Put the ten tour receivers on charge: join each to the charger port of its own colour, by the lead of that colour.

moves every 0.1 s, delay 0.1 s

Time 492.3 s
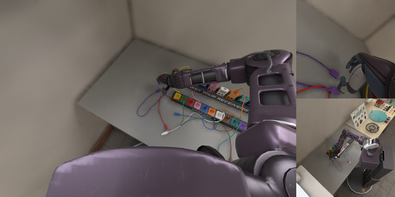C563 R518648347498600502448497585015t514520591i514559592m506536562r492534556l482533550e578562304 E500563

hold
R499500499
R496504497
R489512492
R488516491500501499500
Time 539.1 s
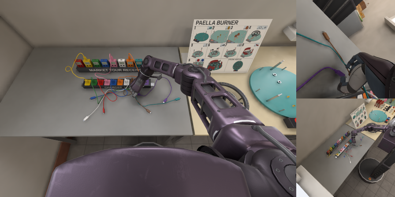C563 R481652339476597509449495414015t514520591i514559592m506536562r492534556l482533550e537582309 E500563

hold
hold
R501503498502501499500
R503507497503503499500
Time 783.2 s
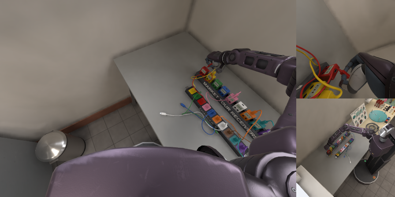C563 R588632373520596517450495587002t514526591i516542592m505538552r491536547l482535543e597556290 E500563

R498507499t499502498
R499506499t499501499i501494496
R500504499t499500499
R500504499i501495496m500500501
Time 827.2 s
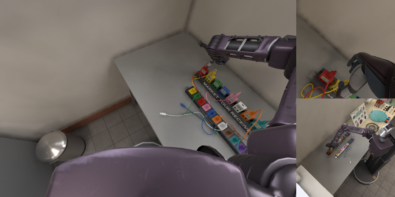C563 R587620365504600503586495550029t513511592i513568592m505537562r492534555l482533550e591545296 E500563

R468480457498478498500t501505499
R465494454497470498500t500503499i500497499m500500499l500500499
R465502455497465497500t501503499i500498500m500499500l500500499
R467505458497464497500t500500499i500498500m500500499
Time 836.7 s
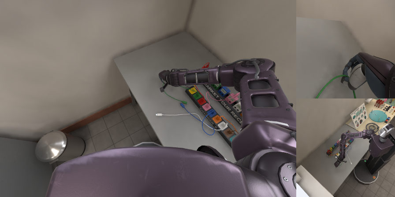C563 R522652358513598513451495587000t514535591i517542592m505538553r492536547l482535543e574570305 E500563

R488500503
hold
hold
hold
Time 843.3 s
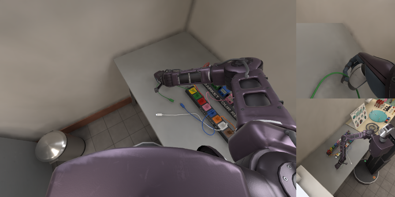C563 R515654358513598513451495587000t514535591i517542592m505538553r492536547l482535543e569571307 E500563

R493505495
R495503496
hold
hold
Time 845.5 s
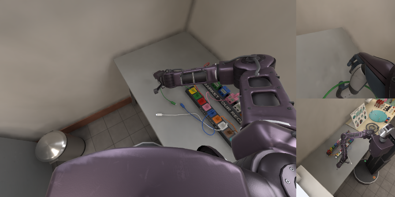C563 R514645352513598514451494587031t513509591i513569592m505537562r492533555l482533550e573567306 E500563

hold
hold
hold
hold
R497501500495500497500t500496505i500507508
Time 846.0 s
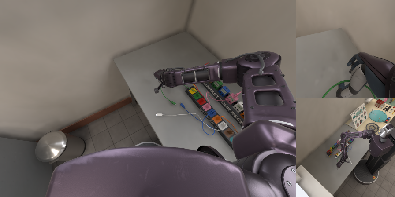C563 R515644352513598513451495587031t513509591i513569592m505537562r492533555l482533550e574565306 E500563

R494503501489500494500t500492510i500508511
R492504502486500492500t499491511i500508509
R492504502486500492500t499494506
R493503501486500492500i500502501
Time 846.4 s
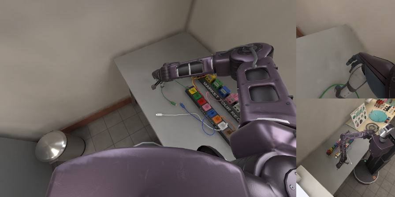C563 R513645352520598499451511586045t513500601i512579603m505537562r492533555l482533550e569562310 E500563

R494503501487500492500
R494503500487500492500e477502507
R494502499487500492500e479505505
R498498494491500495500
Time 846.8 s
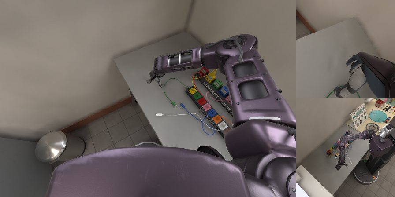C563 R511646352531593482453531583046t512499602i512580603m505537562r492533555l482533550e559559314 E500563

R502493490
R503494491
R502497495
hold
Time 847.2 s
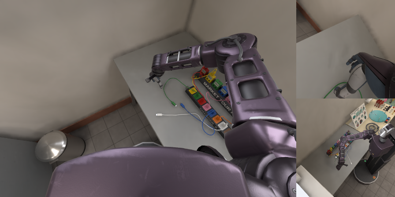C563 R512645349533591477454537581046t512499602i512580603m505537562r492533555l482533550e557558314 E500563

hold
hold
R509495489502510502500t501505496i501491491
R519491478505521505500t501512488i501488488
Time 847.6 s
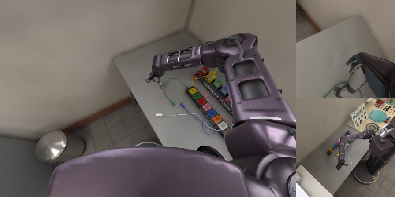C563 R513644348532592476457536583044t513501601i513577602m505537562r492533555l482533550e560558313 E500563

R525491471508531507500t500512489i500490489
R526495470510538508500t500509492i501491495
R525499470512542507500t500507497i501490499e533513482
R524500471513543505500i501495500e524516484
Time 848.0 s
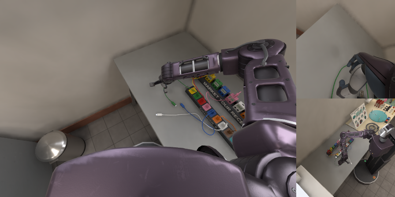C563 R522642338514596477492524597025t513513591i513564591m505537562r492533555l482533550e571558309 E500563

R523500472514542503500i500495500e513511490
R521501472514541501500t500502500e493494505
R522506470513540500500e465471523
R525509470512538498500t501503500i500499500e446464530
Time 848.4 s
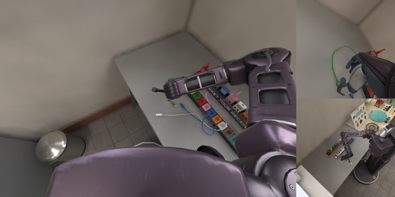C563 R530643328500600492545507589017t513517590i514558591m505537562r492533555l482533550e577562306 E500563

R523512479508527497500t500501500i500498500e458483519
R515514489504513497500t501503500i501496499m500500499r500501499l500500499e480502507
R507512495500504499500t500500501i500499500m500500501r500501500l500500501e497509500
R502506498t501502500i500502500m500500501e499504500
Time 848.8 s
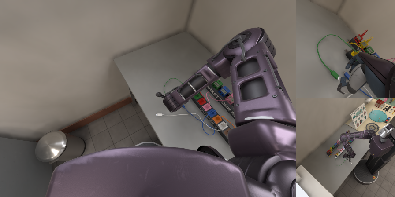C563 R538648320502600502570497571013t514520590i515555591m505537562r492534555l482533549e563554313 E500563

Rt500501500m500500501r500500501l500500501
hold
hold
R493507503501501499500
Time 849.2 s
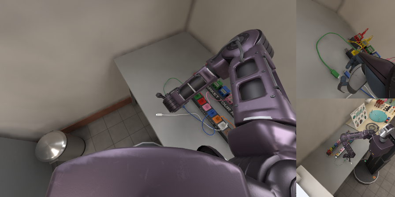C563 R538649320501600501570498571014t514521590i514558591m505537563r492534556l482533550e563555313 E500563

R489515506
R490517505500501500500
R495515502
R499511500
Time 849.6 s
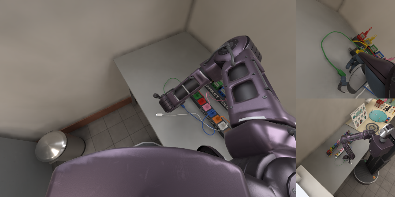C563 R535654322502600502571497570014t514521590i514558591m505537563r492534556l482533550e559560313 E500563

R500510499e502511497
R499506499e504509497
R499504499e504508497
Re503504498
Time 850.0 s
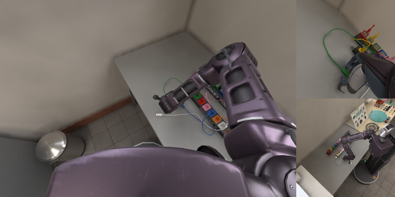C563 R535658322502600502571498570014t514521590i514558591m505537563r492534556l482533550e560564313 E500563

hold
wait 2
R499500499
R499501499
hold
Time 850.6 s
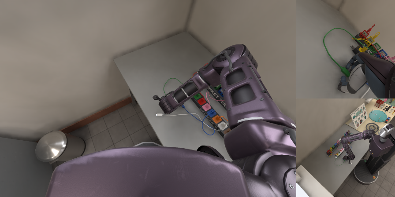C563 R535659322502600502571498570014t514521590i514558591m505537563r492534556l482533550e560565312 E500563

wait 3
Rt500505500i500496500
hold
Ri500496500
Ri500496500
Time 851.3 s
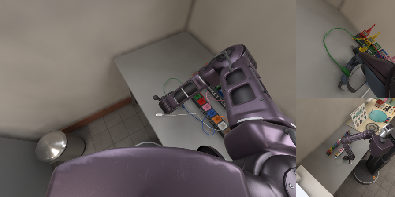C563 R535659322502600502571498570007t514525590i515554591m505537563r492534556l482533550e560565312 E500563

R499500500i500496500
Rt500497501i500496501
Rt500496501i500496501
Ri500496500
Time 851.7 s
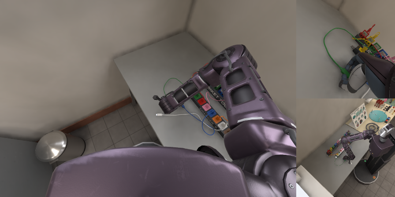C563 R535659322502600502571497570006t514525590i515551592m505537563r492534556l482533550e560565312 E500563

Rt500498500i500495500
Ri500495500
Rt501500500i500499500
Rt500504499i500499499m500500499r500500499l500500499
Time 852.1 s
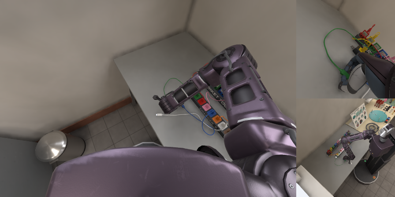C563 R535659322502600502571498570006t514522590i516546592m505536563r492534556l482533550e560565312 E500563

Rt501507498i501497498m500500497r500500497l500500498
Rt501507498i501495497
R500498500m500500497l501500498
R500495500t500507497i501493496m500500497r500500498l501500498
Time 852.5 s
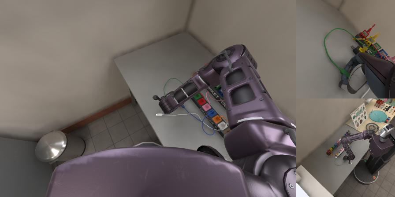C563 R535659322502600502571498570004t515525590i516547591m505537560r492534553l482533549e560565312 E500563

R499489499r500500498e498490503
R499483499m500500497r500500498l500500498e496482505
R499477499e497477505
R499472500t501506497m500500497r500500498l500500498e498473504
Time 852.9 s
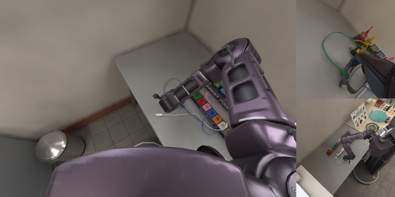C563 R535654322502600502571498570004t514526590i515547592m506537557r492534551l482533546e560561313 E500563

R499476499e499476503
R499486499
Rm500501498r500501498l500501498
hold
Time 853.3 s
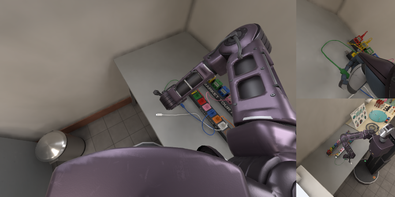C563 R535646322502600502571498570004t515526591i515547592m506537554r492534549l482533545e560553314 E500563

hold
hold
Rr499501499l500501499
R500501500
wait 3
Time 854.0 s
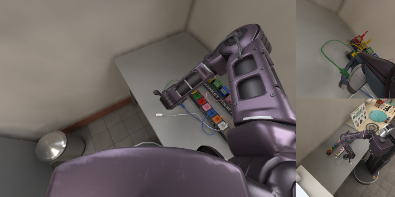C563 R535647322502600502571498570004t515526591i515547592m506538553r491536547l482535542e560553314 E500563

R502485501499492498500
R506470502498483497500t500507497i501492496r500501500
R510458504498473495500e535467487
R511456504497467494500i502492496e546468479
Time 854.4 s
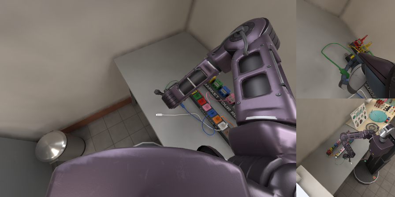C563 R537641323504600501563497577004t515526591i515547592m506538553r491536547l482535542e562547314 E500563

R513457505498464493500e553472471
R515460506499463493500e557476462
R519463508500463492500e561483452
R523467509500463492500e560490443
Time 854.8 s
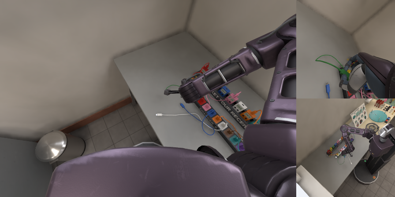C563 R542625325512599501521496598004t514526590i517547592m506538553r491536547l482535542e582536303 E500563

R529470512501463492500e559498433
R535473514502464492500e553506428
R540475516503469494500e541513431
R543477517503476496500e528515442
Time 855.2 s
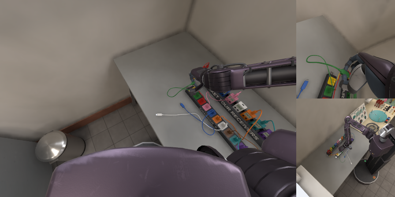C563 R554612330520598510471496596004t514526590i517547592m506538553r491536547l482535542e604534278 E500563

R545479518502486498500e519518454
R547483519e512518467
R549492520t503507497i500492495e507516480
R549501519e504514490
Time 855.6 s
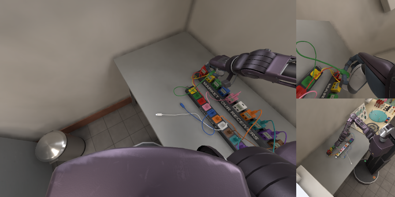C563 R572604338519597517451494587004t514526590i517547592m506538553r491536547l482535542e613540259 E500563

R548512518e502511497
R545521517e500510505
R540531516
R533538514
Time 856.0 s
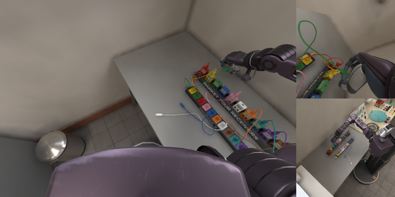C563 R591607345519597517451495587004t515526591i517547592m506538553r491536547l482535542e613545258 E500563

R522544510
R511546507
R504539503
R501527501e496517508
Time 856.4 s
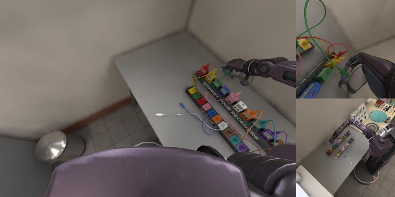C563 R601624349519597517451495587004t515526591i517547592m506538553r491536547l482535542e611548266 E500563

R499513500
hold
R498499499
hold
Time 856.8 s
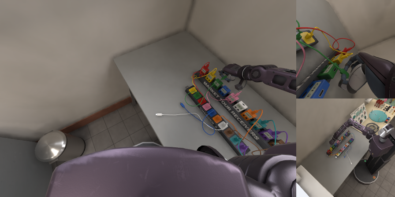C563 R602631350520597517451495587004t515526591i517547592m506538553r491536547l482535542e610552268 E500563

hold
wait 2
R498499499
hold
hold
